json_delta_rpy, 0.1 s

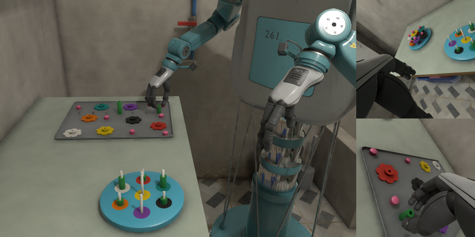R 208 -422 824, 0 0 -100, 99 -13 0, 25, tips 15 26 124, 24 67 125, 7 67 125. L 388 132 990, 0 0 -100, -100 0 0, 96, tips 15 12 123, 21 -106 124, 4 -106 125. Base. Camera 931 357 1290, -65 -61 -44, -69 72 2

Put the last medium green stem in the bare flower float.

{"right": {"position": {"x": -0.7, "y": 0.3, "z": -2.4}}}
